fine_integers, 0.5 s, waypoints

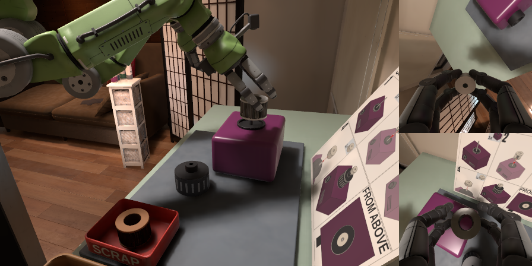R 672 180 216, 60 22 -77, 35 -94 1, 43, tips 18 -30 147, 18 30 146, -18 34 147, -18 -34 147. L 514 443 225, 45 40 -80, -59 -53 -60, 11, tips 19 13 145, 18 -14 145, -18 -13 145, -18 13 145. Base. Camera 705 -377 382, -26 87 -42, 96 27 -4
67247,17993,21594,-28049,-5092,-10155,4339,1842,-2976,14656,1842,2963,14641,-1842,3410,14715,-1842,-3369,14712,51419,44319,22535,-23098,10345,-3549,1117,1850,1315,14497,1842,-1403,14510,-1842,-1344,14454,-1842,1269,14522,0,0,0

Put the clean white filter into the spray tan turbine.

66185,25058,24349,-27318,-6396,-10039,4366,1842,-2999,14660,1842,2977,14625,-1842,1342,14213,-1842,-1424,14203,51412,44322,22539,-23099,10350,-3554,0,1695,102,13980,2442,595,13609,-1242,556,13604,-1242,-832,13518,-15,0,1
